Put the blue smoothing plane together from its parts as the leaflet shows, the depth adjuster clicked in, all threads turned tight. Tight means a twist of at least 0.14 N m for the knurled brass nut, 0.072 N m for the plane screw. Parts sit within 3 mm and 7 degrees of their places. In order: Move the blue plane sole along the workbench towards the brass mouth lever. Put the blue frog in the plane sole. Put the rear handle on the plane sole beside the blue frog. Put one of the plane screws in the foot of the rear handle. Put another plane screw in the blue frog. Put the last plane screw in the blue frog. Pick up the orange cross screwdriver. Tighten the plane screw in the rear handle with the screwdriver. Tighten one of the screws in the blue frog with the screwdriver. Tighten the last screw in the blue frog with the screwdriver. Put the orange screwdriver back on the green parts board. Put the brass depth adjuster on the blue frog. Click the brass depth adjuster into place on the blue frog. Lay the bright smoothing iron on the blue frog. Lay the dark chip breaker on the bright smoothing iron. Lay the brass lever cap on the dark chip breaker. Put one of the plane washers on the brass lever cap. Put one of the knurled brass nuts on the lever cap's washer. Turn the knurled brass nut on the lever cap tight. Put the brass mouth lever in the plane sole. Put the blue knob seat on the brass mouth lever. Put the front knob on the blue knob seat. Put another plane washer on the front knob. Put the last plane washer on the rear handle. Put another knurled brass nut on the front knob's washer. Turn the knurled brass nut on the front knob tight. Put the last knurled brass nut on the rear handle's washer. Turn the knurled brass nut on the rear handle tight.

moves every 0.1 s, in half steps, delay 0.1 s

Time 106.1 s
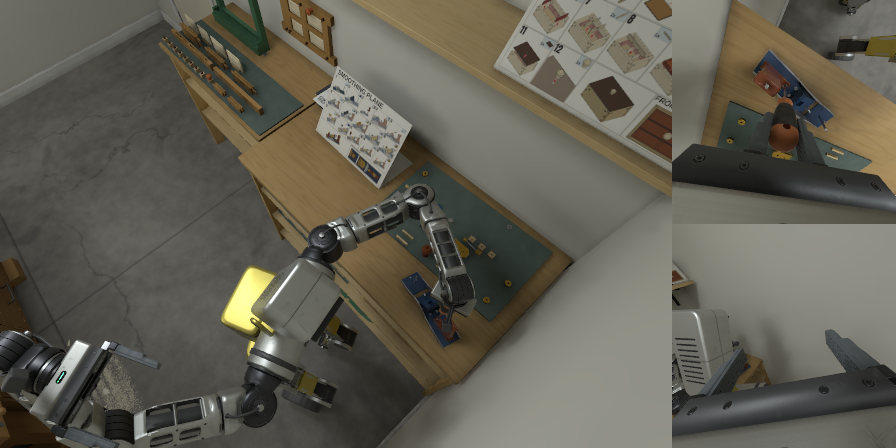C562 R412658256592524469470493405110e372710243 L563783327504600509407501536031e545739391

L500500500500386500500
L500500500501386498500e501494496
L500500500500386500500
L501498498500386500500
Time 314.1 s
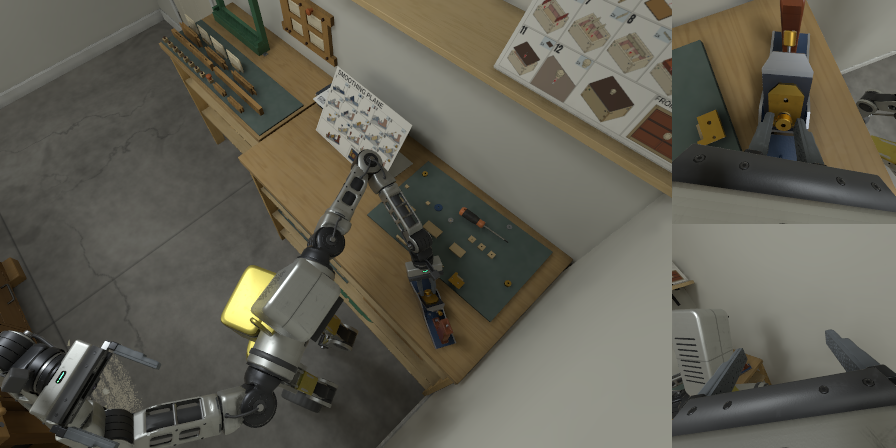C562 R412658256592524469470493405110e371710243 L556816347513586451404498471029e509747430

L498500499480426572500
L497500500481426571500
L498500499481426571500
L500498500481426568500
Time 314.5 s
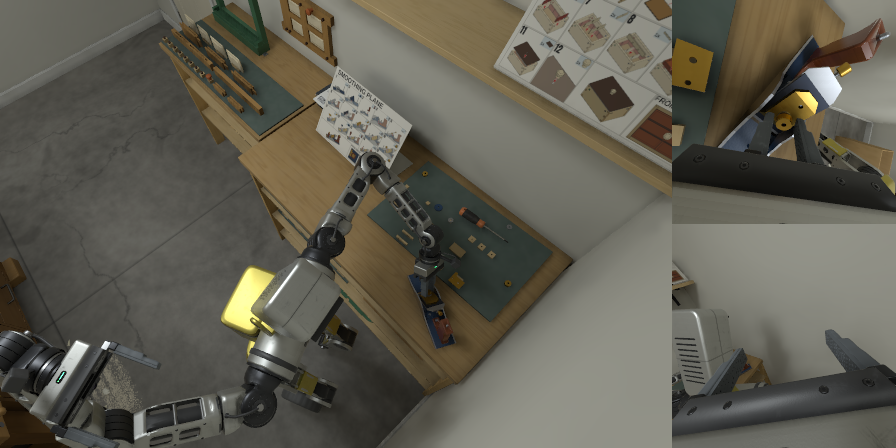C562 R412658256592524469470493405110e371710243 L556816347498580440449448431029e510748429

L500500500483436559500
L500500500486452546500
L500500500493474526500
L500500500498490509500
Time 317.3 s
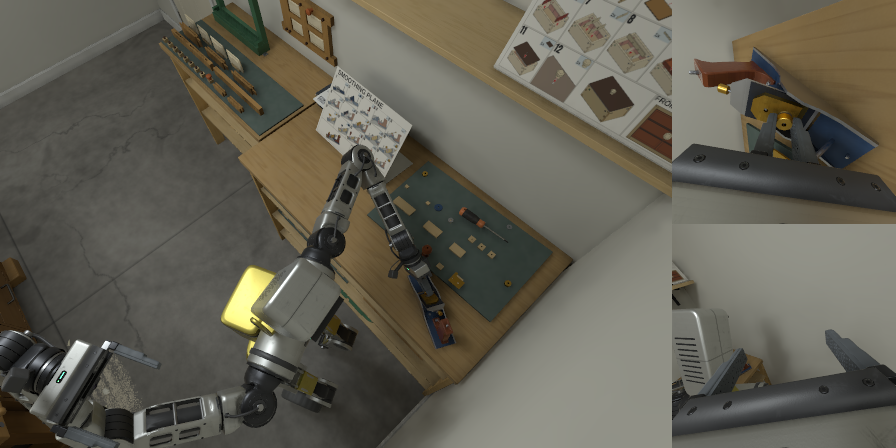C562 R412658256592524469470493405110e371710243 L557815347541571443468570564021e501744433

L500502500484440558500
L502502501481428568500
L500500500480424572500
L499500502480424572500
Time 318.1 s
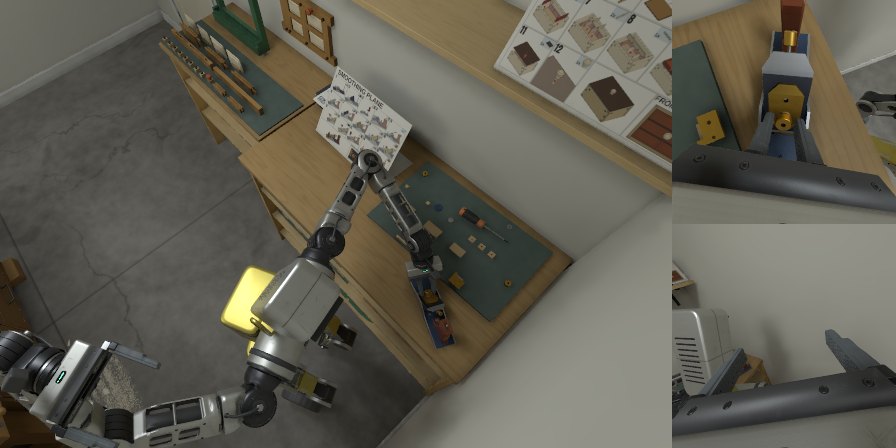C562 R412658256592524469470493405110e371710243 L556816347516586451403505478029e508747430

L500500500481426571500
L500500500481426571500
L498500499480426572500
L498500499479426570500
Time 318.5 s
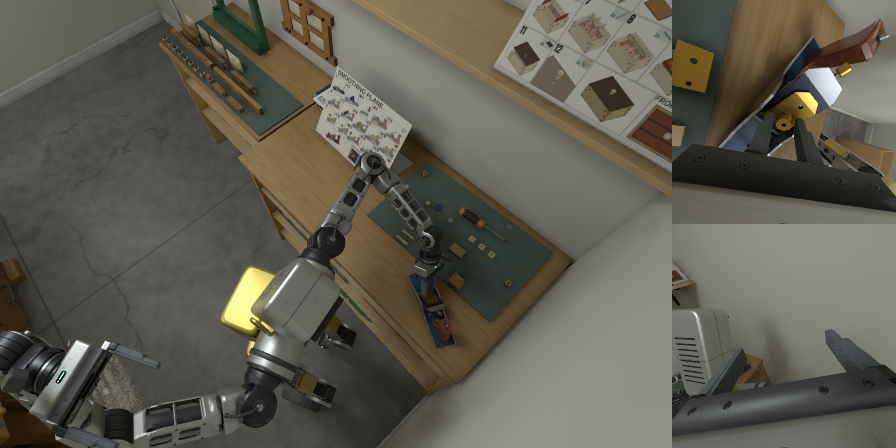C562 R412658256592524469470493405110e371710243 L556816347498580441449448431029e510748429

L500500500483436559500
L500500500486452546500
L500500500493474526500
hold
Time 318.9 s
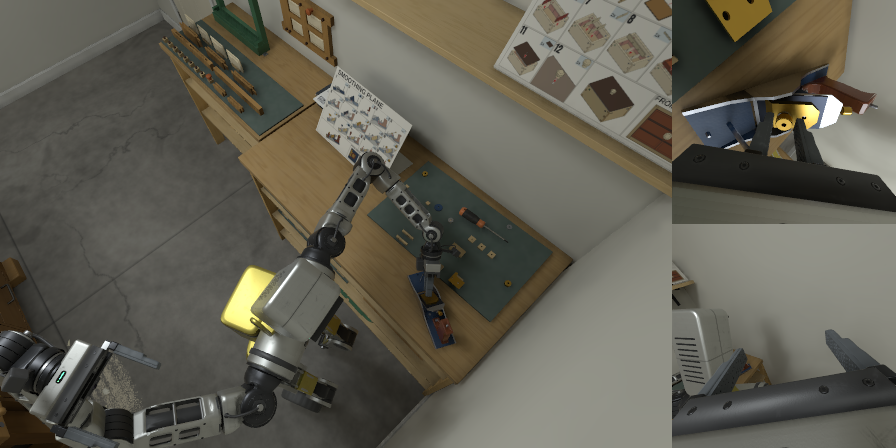C562 R412658256592524469470493405110e371710243 L556816347495571430506430429029e510748430

L500498500500498500500
hold
hold
L500500500506522481487
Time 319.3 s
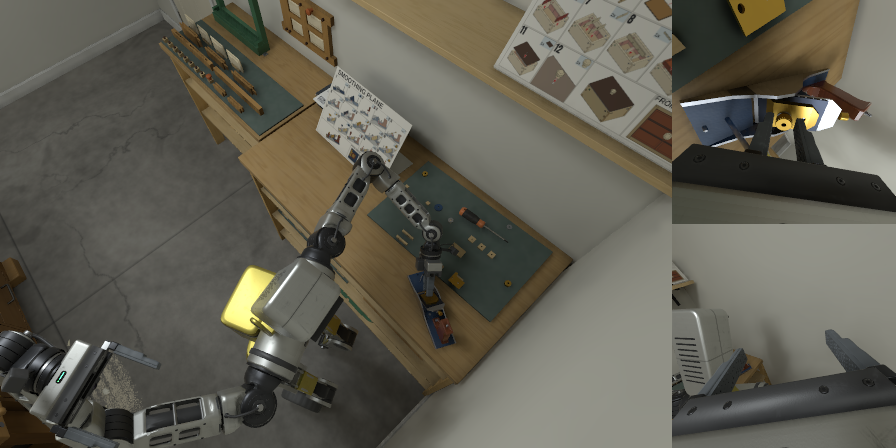C562 R412658256592524469470493405110e371710243 L556815347495571429508430429029e509748430

L500502500511542460500
L500502500516558442500
L500502500518570434500
L500502500521574430495
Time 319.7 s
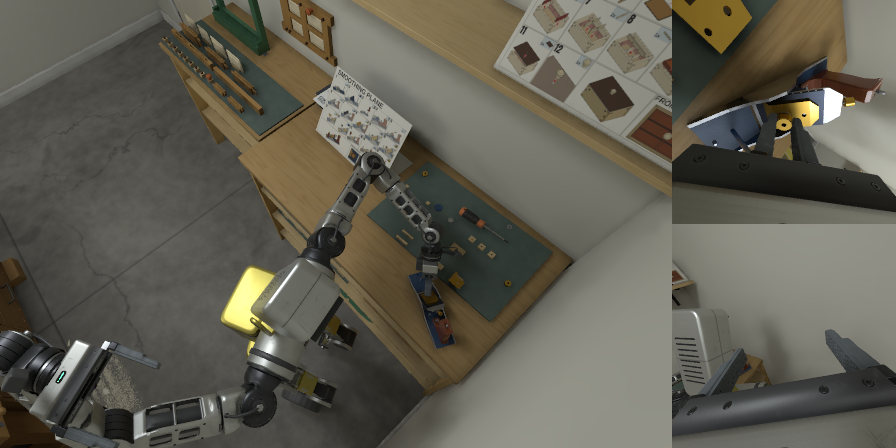C562 R412658256592524469470493405110e371710243 L556816347497578438462442428020e510748429

L500502500519574429500
L500502500519574429500
L500500500519574429500
L500500500521576430500
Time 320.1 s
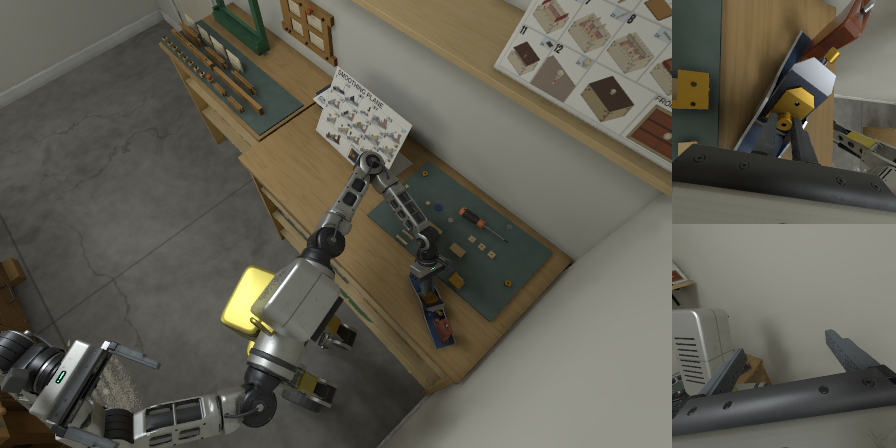C562 R412658256592524469470493405110e371710243 L556816347511585449409489461020e508747430

L500500500521576430500
L500500500521574430500
L500500500521574430500
Re500500500 L500500500521576430500e478494510
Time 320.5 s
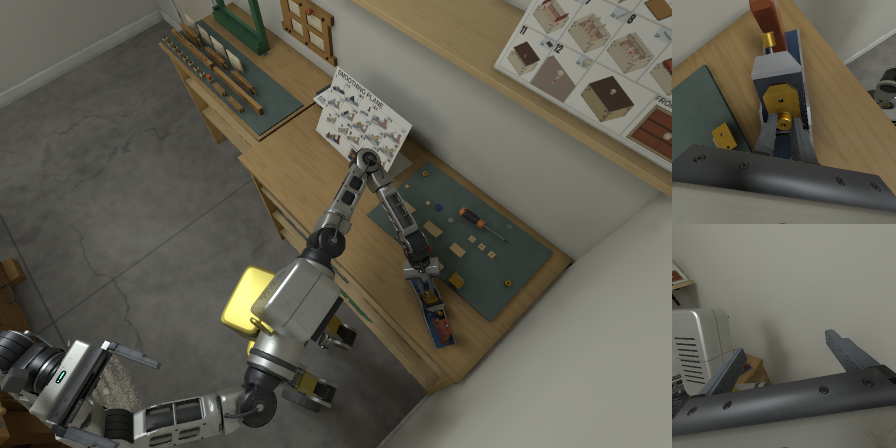C562 R412658256592524469470493405110e371710243 L557816347530582451411542517020e505745432

L500500500519574432500
L500500500517564441500
L500500500515550455500
L498500499508528475500
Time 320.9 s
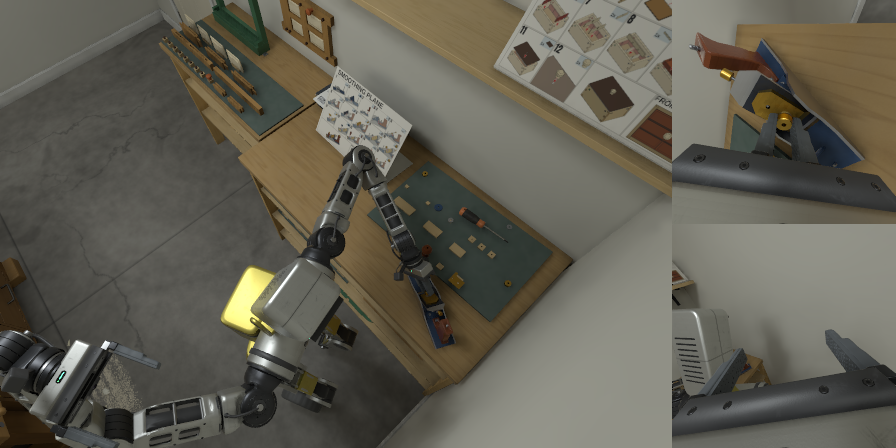C562 R412658256592524469470493405110e371710244 L557816347541572444460570559020e501744433

hold
hold
L500502500496480520510
L499502502489458540509
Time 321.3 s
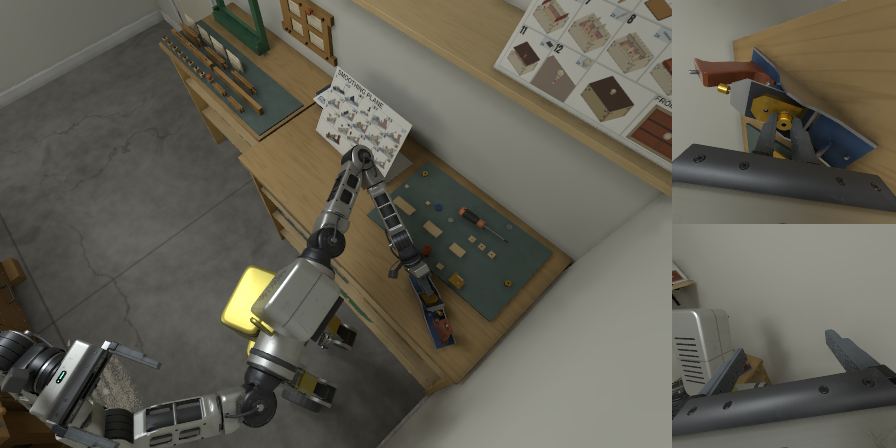C562 R412658256592524469470493405110e371710243 L557816347541571443467570563021e501744433

L500500500486442556500
L500500500482430566500
L500500500481426571500
L499500502481426571500
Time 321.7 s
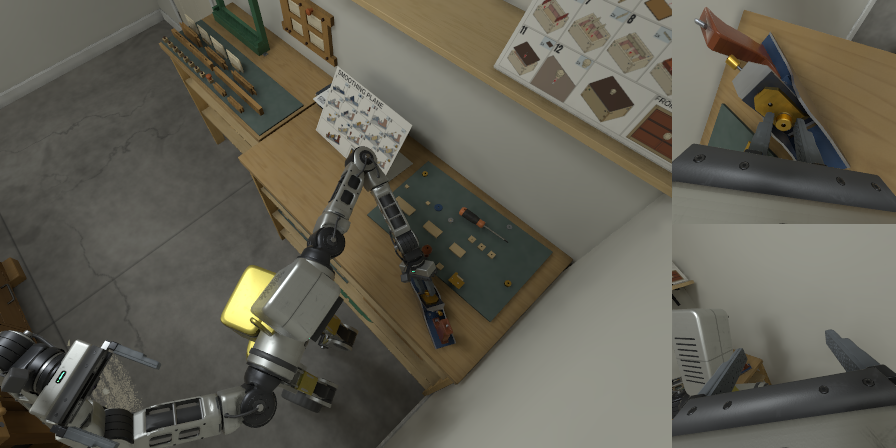C562 R412658256592524469470493405110e371710243 L557816347532581450418549528029e505746432

L498500499481426571500
L498500499480424572500
L500500500480424572500
L500500500479426570500
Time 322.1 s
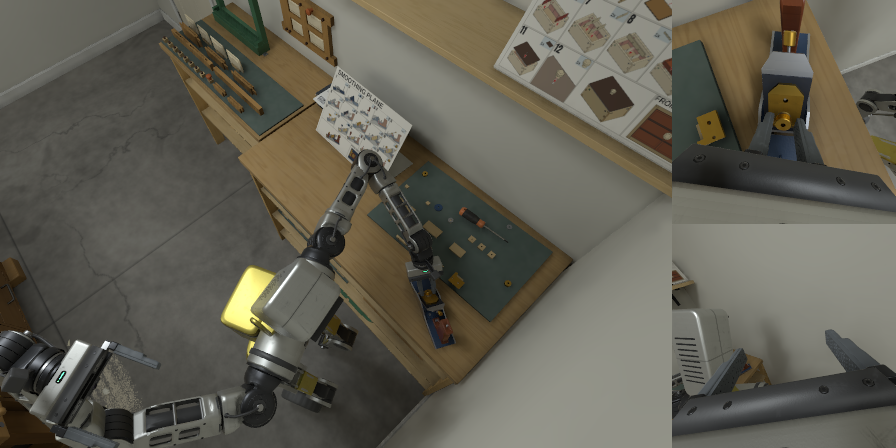C562 R412658256592524469470493405110e371710243 L556816347513586450405498470029e509747430

L498500499479426570500
L498500499480426572500
L498500499480426572500
L500500500482428569500
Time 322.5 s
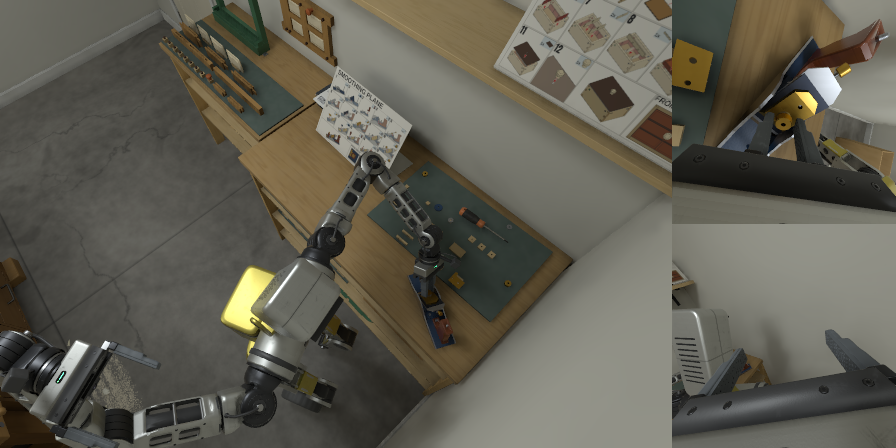C562 R412658256592524469470493405110e371710243 L556816347498580440449448431029e510748429

L500500500484438561500
L500500500486452546500
L500500500492472525500
hold
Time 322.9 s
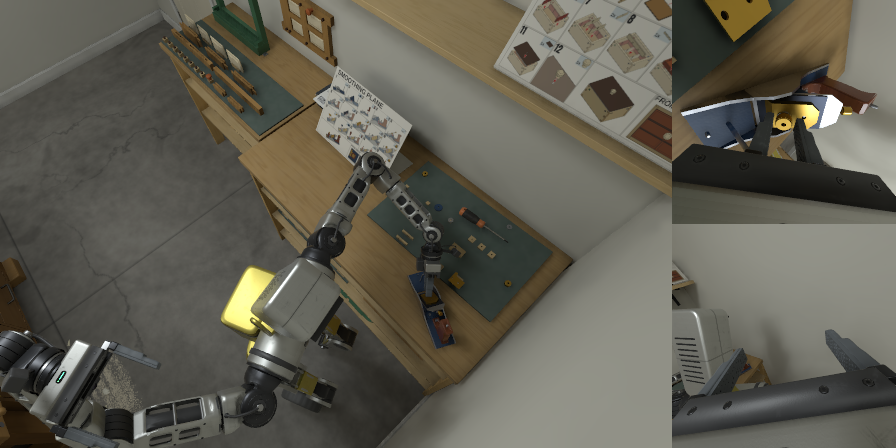C562 R412658256592524469470493405110e371710243 L556816347495571430506430429029e509748430

hold
hold
L500500500506520481487
L500500500513542461500
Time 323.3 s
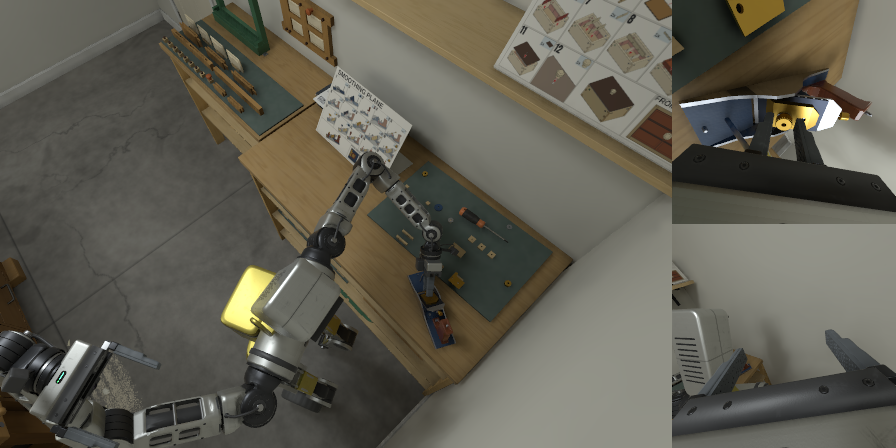C562 R412658256592524469470493405110e371710243 L556816347495571430505430429029e510748430

L500500500516558445500
L500500500518570434500
L500502500519574429500
L500502500519574429500
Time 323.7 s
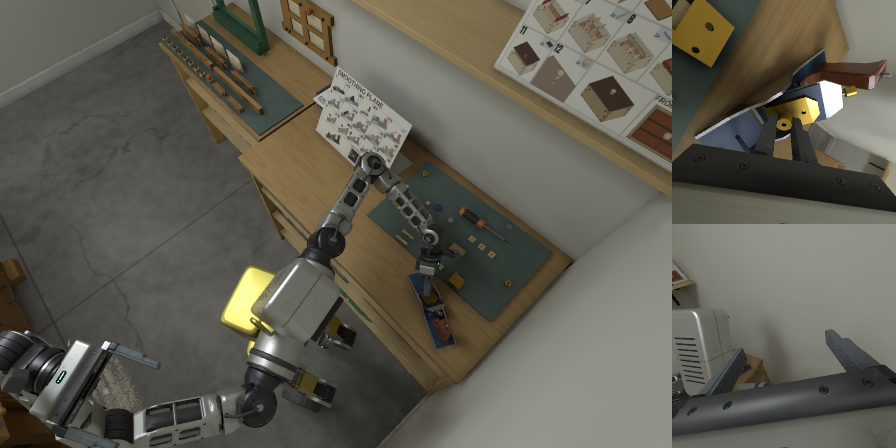C562 R412658256592524469470493405110e371710243 L556816347499581442444451433020e510748429

L500502500519574429500
L500502500519576429495
L500502500519576429500
L500502500521574430500
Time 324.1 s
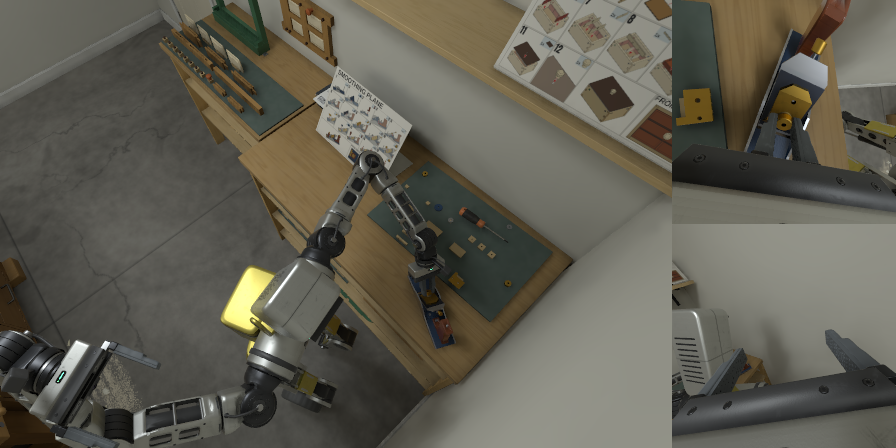C562 R412658256592524469470493405110e371710243 L556816347516586451403503474020e508747431

L500502500521574430500
L500500500521574430500
Re500500500 L500500500521576430500e478496510
L500500500521574433500
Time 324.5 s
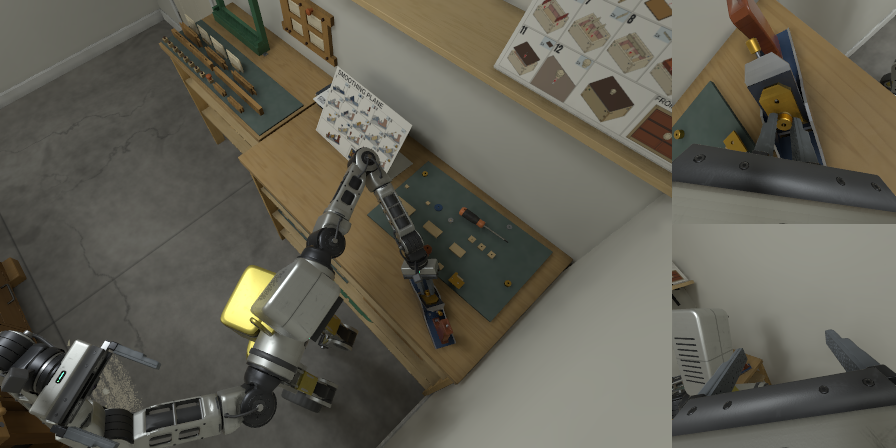C562 R412658256592524469470493405110e371710243 L557816347534580450421553531020e503745432

L500500500519562442500
L500500500514550454500
L500500500509528474500
hold
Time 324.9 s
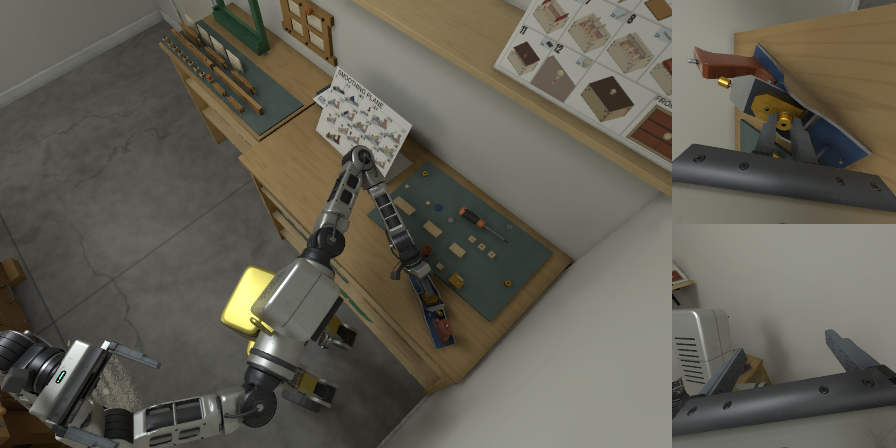C562 R412658256592524469470493405110e371710244 L557816347541571443464570562020e501744433

hold
hold
L500502500494480519510
L500502500489460540509
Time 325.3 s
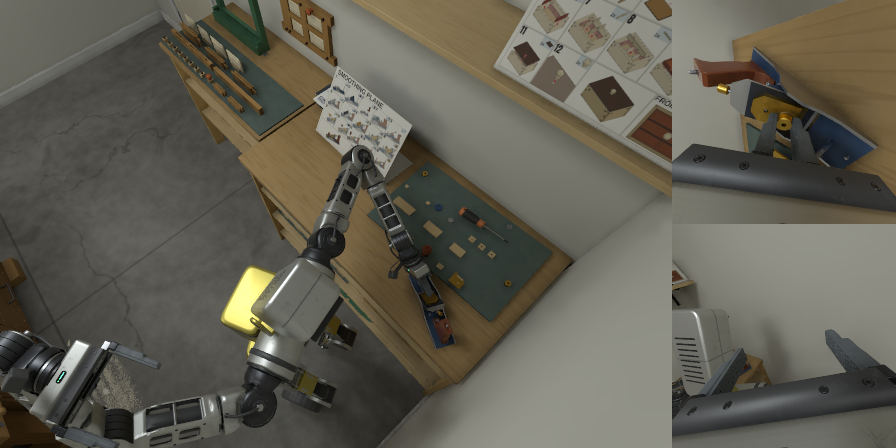C562 R412658256592524469470493405110e371710244 L557816347542571443467570563020e501744433

L500500500484442558500
L499500502482430566500
L499500502481426571500
L500500500480426572500
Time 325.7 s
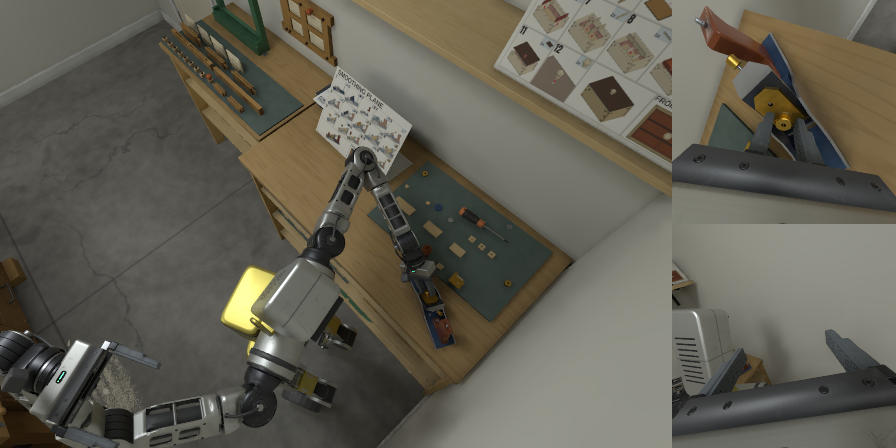C562 R412658256592524469470493405110e371710244 L556816347532581451418549528029e505746432

L498500499480426572500
L498500499481426571500
L498500499481426571500
L498500499481424571500
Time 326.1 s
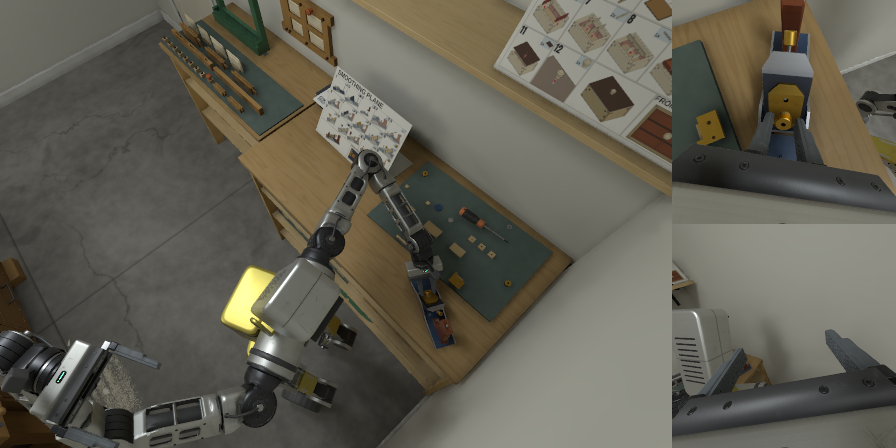C562 R412658256592524469470493405110e371710244 L556816347513586450404498471029e509747430

L500502500481424571500
L500500500481426571500
L498500499478426571500
L498500499479428570500
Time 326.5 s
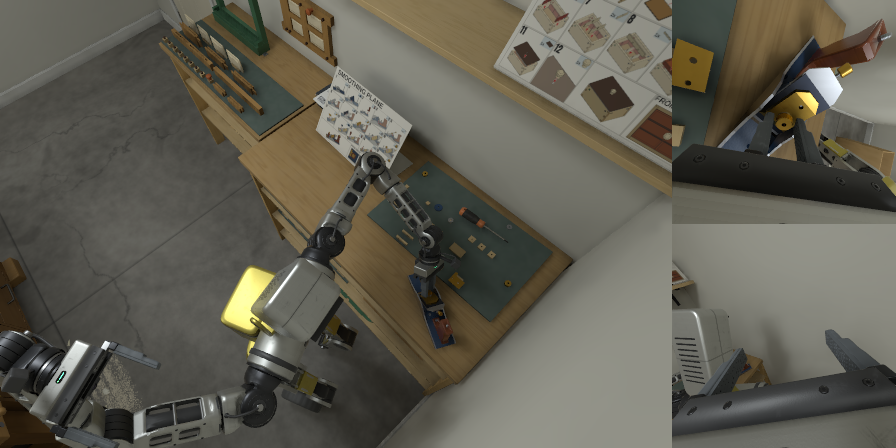C562 R412658256592524469470493405110e371710243 L556816347498580441449448431029e510748429

L500500500483438559500
L500498500486452546500
L500500500493472526500
hold
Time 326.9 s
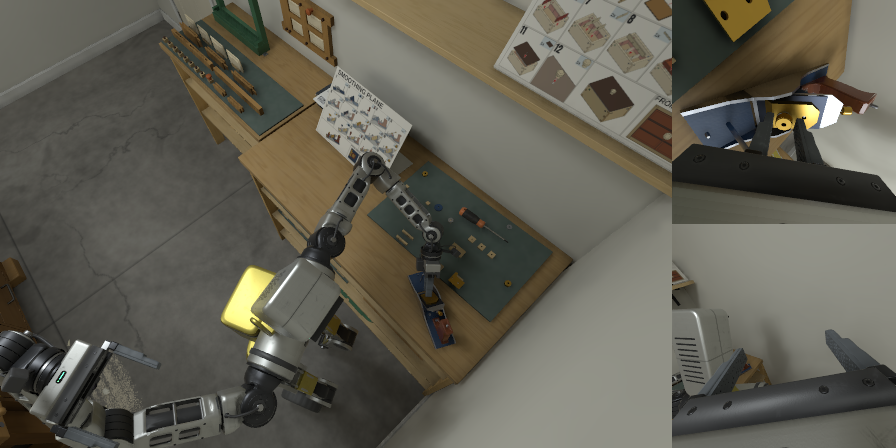C562 R412658256592524469470493405110e371710243 L556816347495571430506430429029e510748430

hold
L500500500506520481487
L499500502511542460500
L500500500514560444500
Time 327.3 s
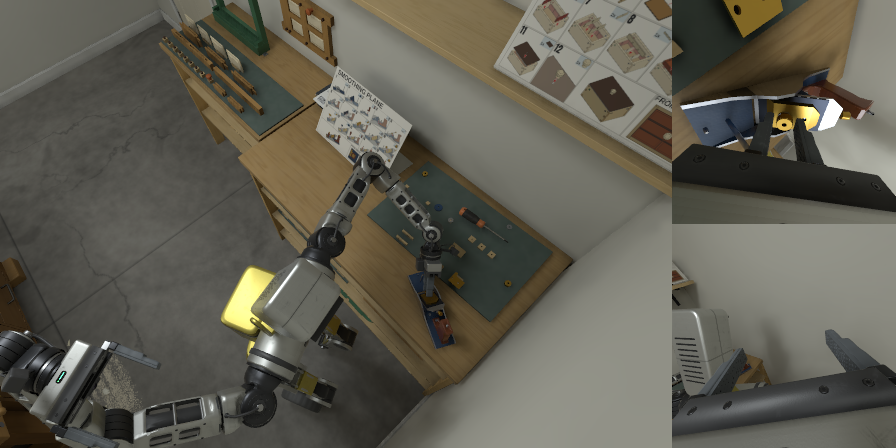C562 R412658256592524469470493405110e371710243 L556816347495573432494432427021e510748430

L500500500518570434500
L500500500519574429493
L500500500519574429504
L500500500519574429500
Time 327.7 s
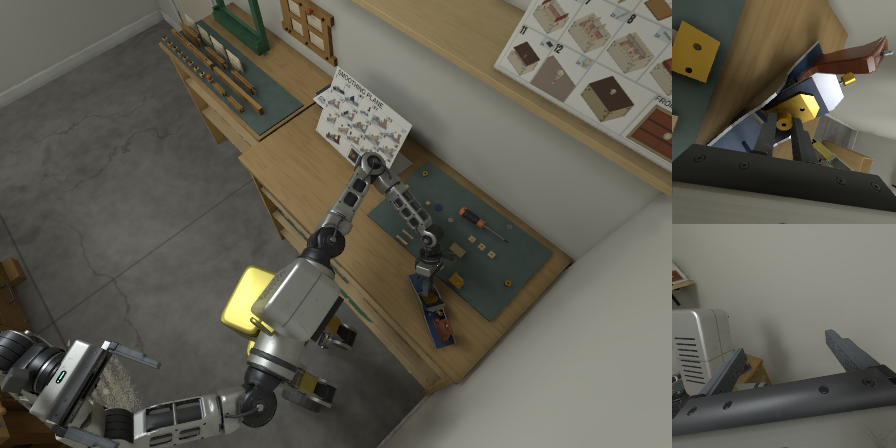C562 R412658256592524469470493405110e371710244 L556816347502583444429462440021e510748430

L500500500519574429500
L500500500519574429500
L500500500521574430500
L500500500521576430500
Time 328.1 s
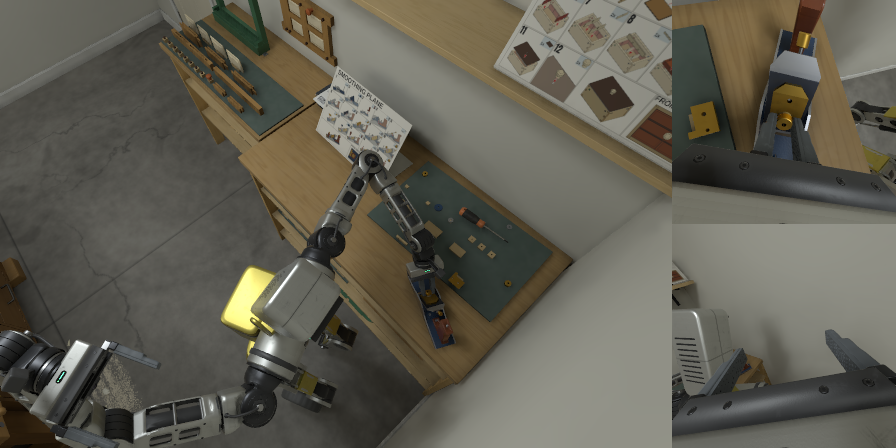C562 R412658256592524469470493405110e371710244 L557816347520585452402517488021e507746431

L500500500521576430500
L500500500521576430500
Re500500500 L500500500519572432500e477496509
L498500499517562441500
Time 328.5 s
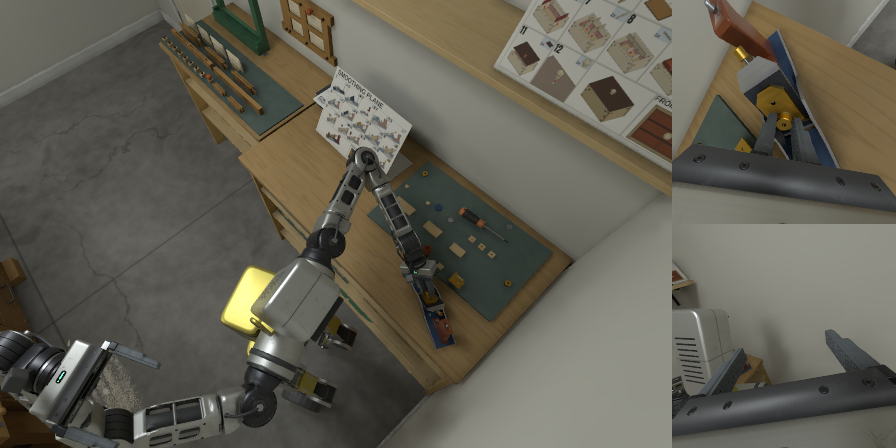C562 R412658256592524469470493405110e371710244 L557816347537577448434561544021e503744433

L498500499514550454500
L497500500508528475500
L497500500504510493500
hold
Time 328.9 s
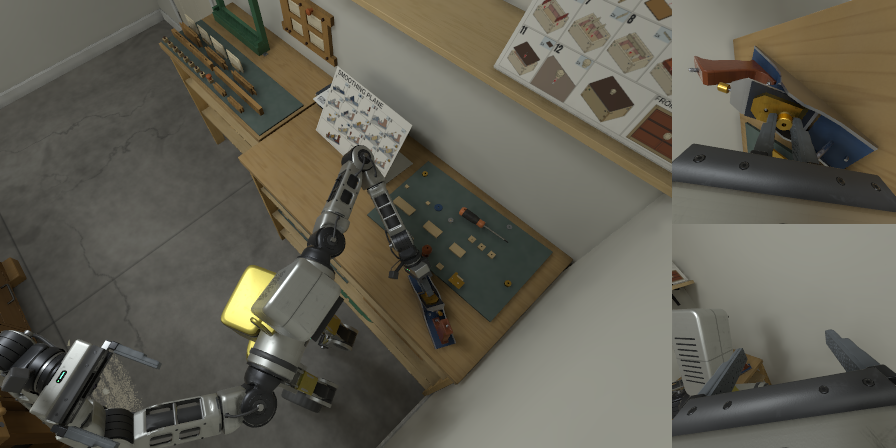C562 R412658256592524469470493405110e371710244 L557816347542570442470571564021e501744433

hold
L499500502494478522510
L499502502489456543508
L500500500484440558500
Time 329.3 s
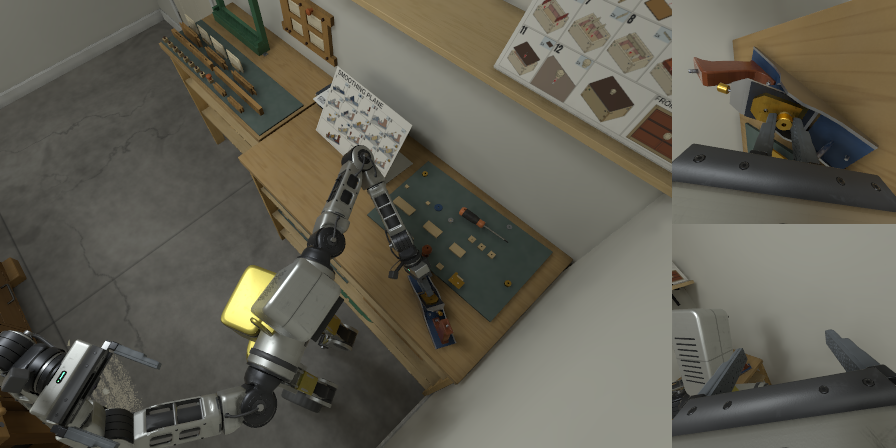C562 R412658256592524469470493405110e371710244 L557816347540573444457569558031e502744433

L500502500482430566500
L500500500481426571500
L500500500480426572500
L500500500480426572500
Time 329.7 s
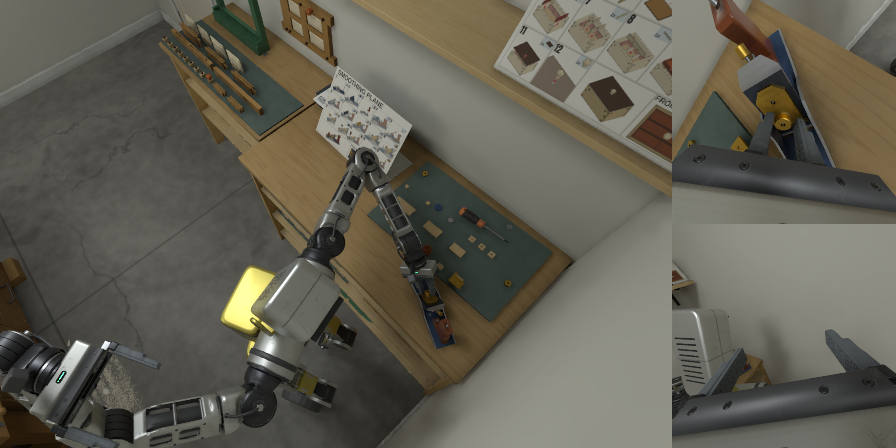C562 R412658256592524469470493405110e371710244 L556816347527583451409538514029e506746431

L500500500480426572500
L498500499481424571500
L498500499481426571500
L500500500481426571500
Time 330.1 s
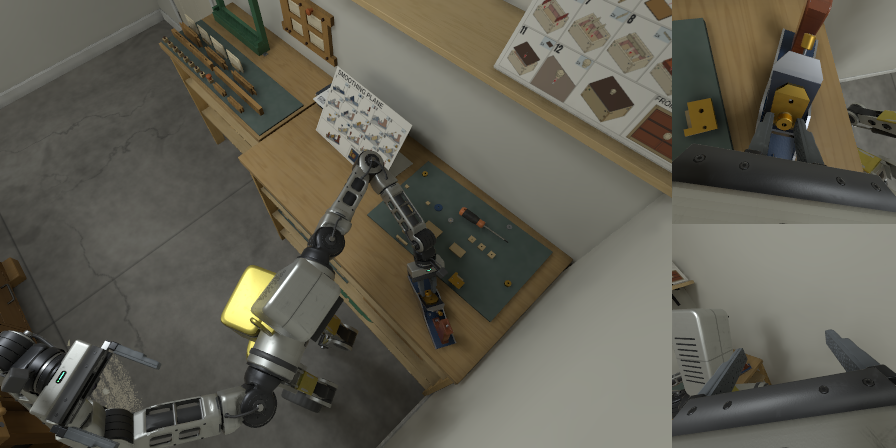C562 R412658256592524469470493405110e371710244 L556816347509585449411484458029e510748430

L500500500481426571500
L497500500480426572500
L498500499479426570500
L500500500483436559500
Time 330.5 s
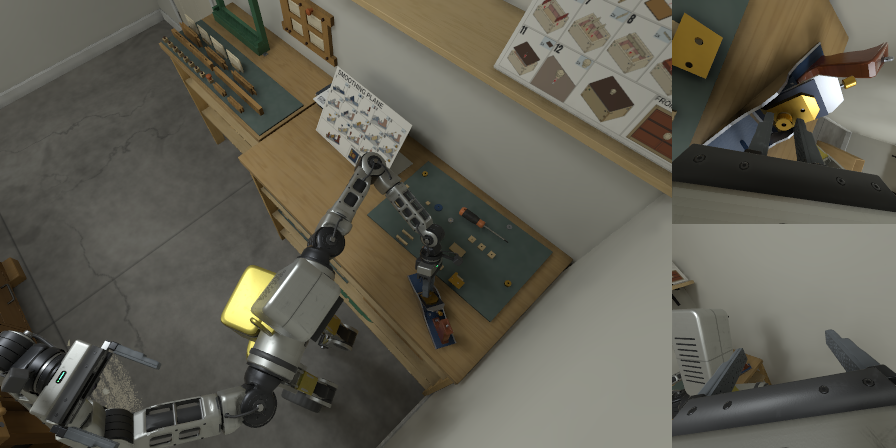C562 R412658256592524469470493405110e371710243 L556816347496577437467439428029e510748429

L500500500486452546500
L500500500493474526500
hold
L500498500500500500500
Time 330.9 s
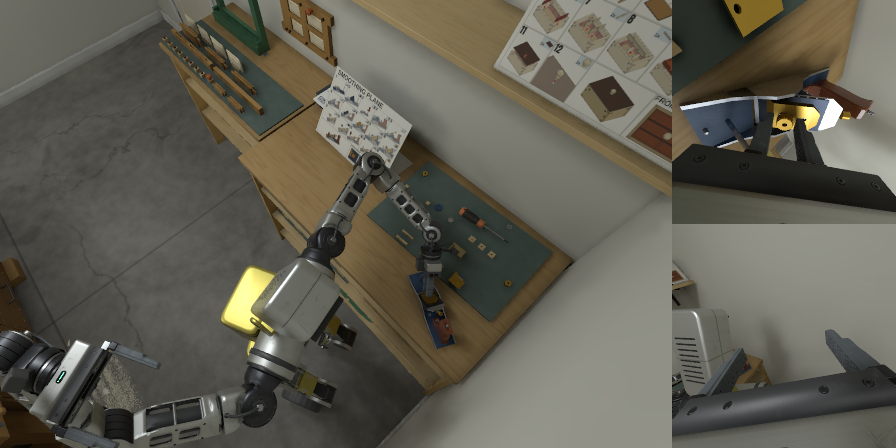C562 R412658256592524469470493405110e371710244 L556816347495571430508430429029e510748430

hold
L500500500501504496487
L500500500506520481500
L500502500512538462500
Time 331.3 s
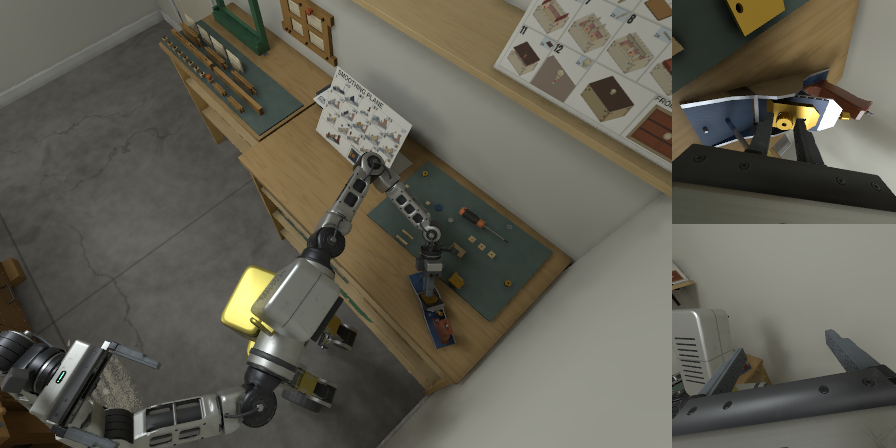C562 R412658256592524469470493405110e371710244 L556816347495571430504430428021e510748430

L500502500514556444500
L500502500518570434495
L500502500521574430500
L500502500519574429500
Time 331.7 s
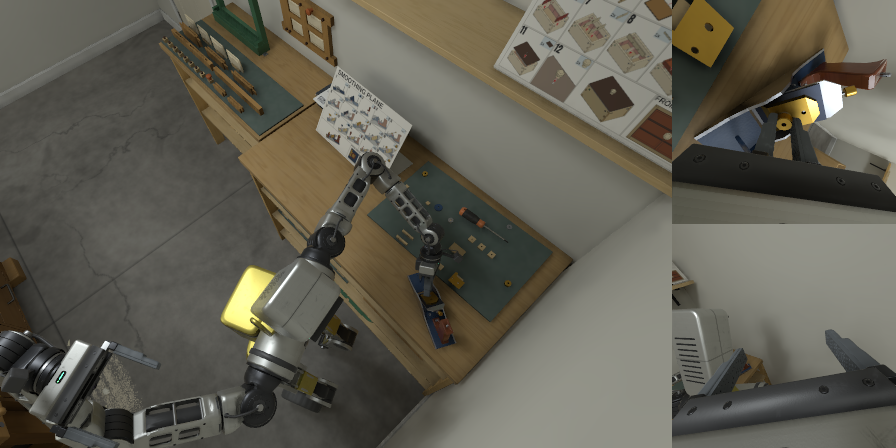C562 R412658256592524469470493405110e371710244 L556816347500581442444451433020e510748429

L500502500519576429500
L500502500521576430500
L500502500521574430500
L500502500521574430500
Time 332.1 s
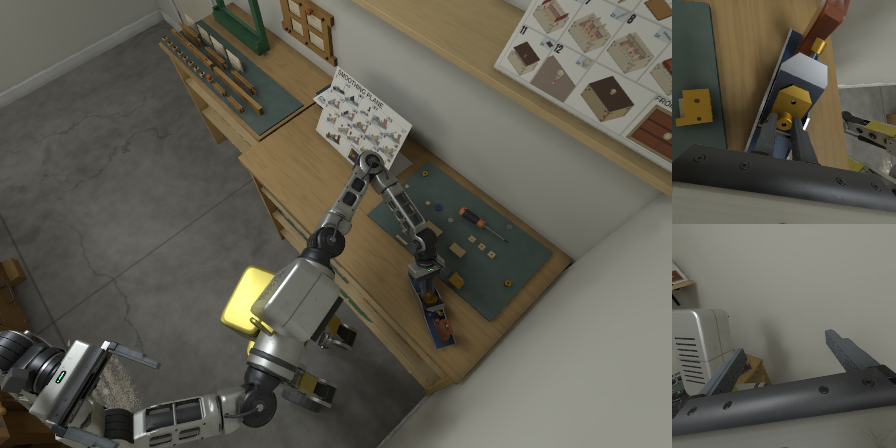C562 R412658256592524469470493405110e371710244 L556816347515586451403503474020e508747430

L500502500521576430500
L500502500521576430500
L500502500521574430500
Re500500500 L500502500521572433500e479496509
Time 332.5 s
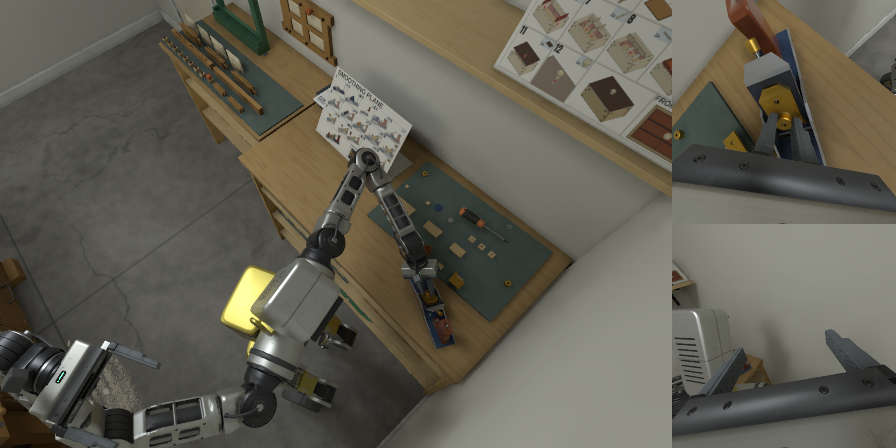C562 R412658256592524469470493405110e371710244 L557816347534580450421553531020e504744432

L500502500519564442500
L500502500515550455500
L500502500508528475500
L500502500504510493500
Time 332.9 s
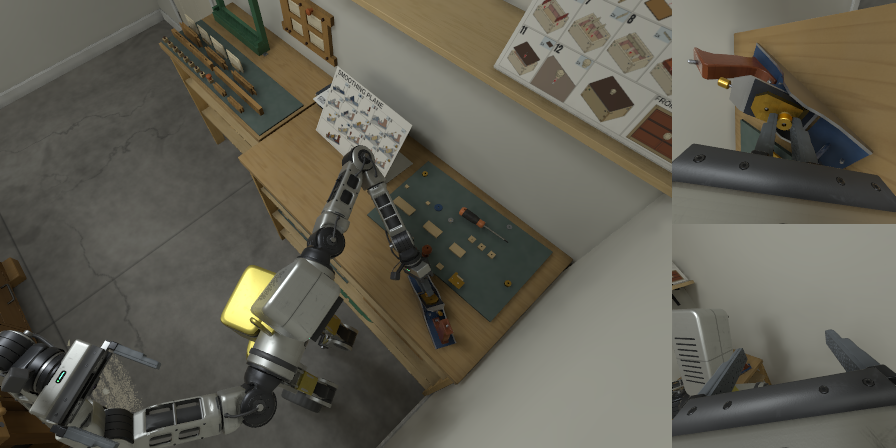C562 R412658256592524469470493405110e371710244 L557816347542570443468571563020e501744433

hold
hold
L500502500496480520510
L500502500489458540509
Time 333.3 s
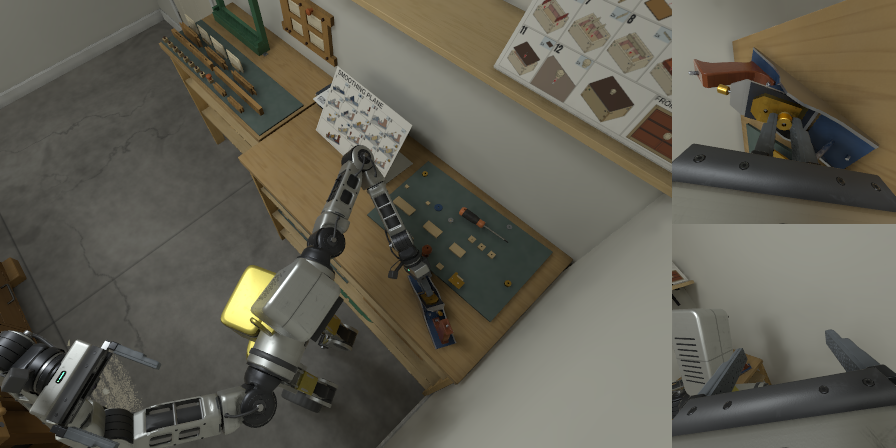C562 R412658256592524469470493405110e371710244 L557816347541571443468570563020e501744433

L500502500484440558500
L500500500482430566500
L500500500481426571500
L500500500480426572500
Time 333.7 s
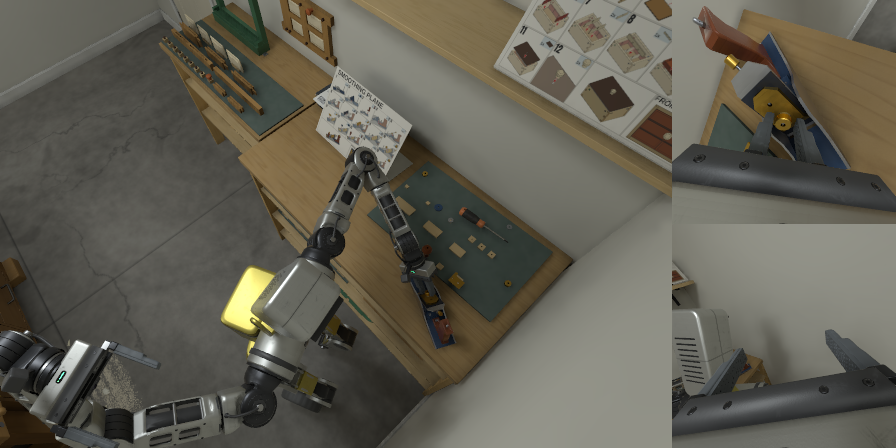C562 R412658256592524469470493405110e371710244 L557816347532581451418550528029e505746432

L498500499480426572500
L498498499481424571500
L498500499481424571500
L498500499478426571500
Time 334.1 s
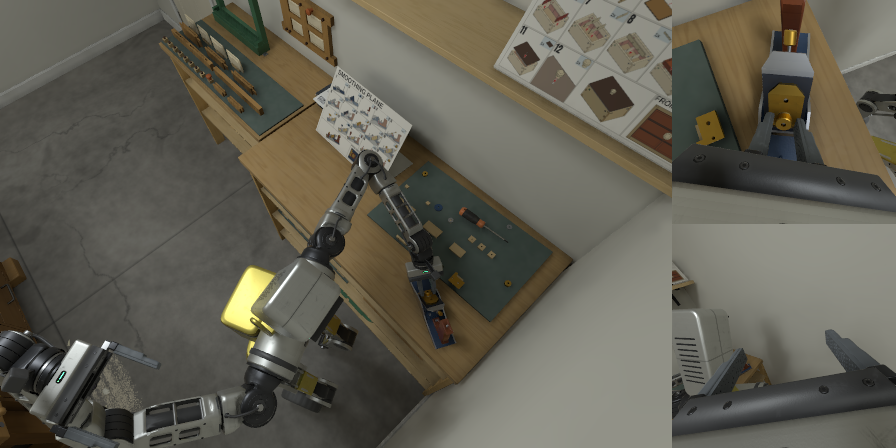C562 R412658256592524469470493405110e371710244 L556816347514586451404498470029e509747430

L499500502478426571500
L500500500481426571500
L498500499481426571500
L498500499481428571500
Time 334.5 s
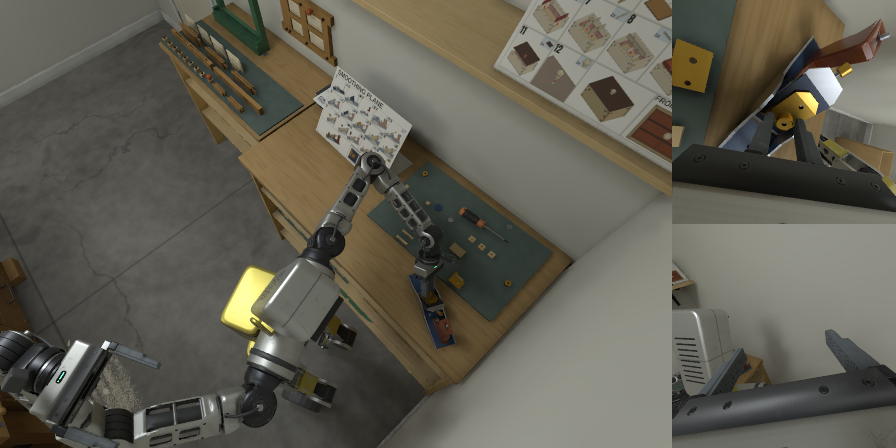C562 R412658256592524469470493405110e371710244 L556816347498580440449448431029e510748429

L500498500483438559500
L500500500486452546500
L500500500493472526500
hold
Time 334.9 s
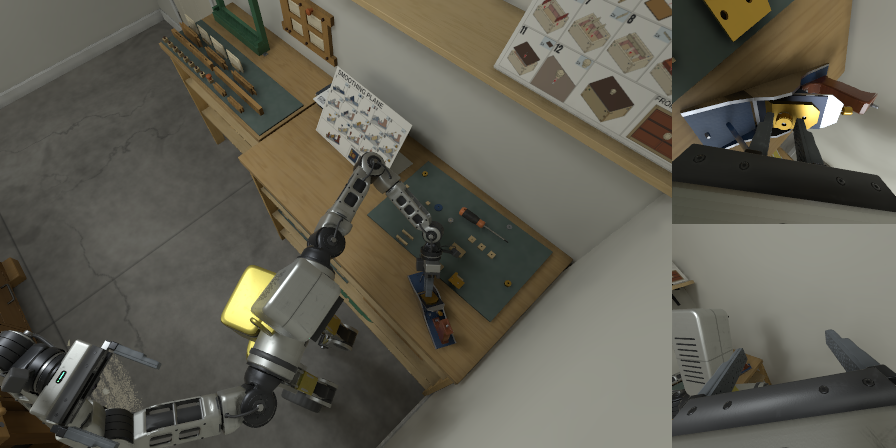C562 R412658256592524469470493405110e371710244 L556816347495571430506430429029e510748430

hold
hold
L500500500506520481487
L500500500510542461500
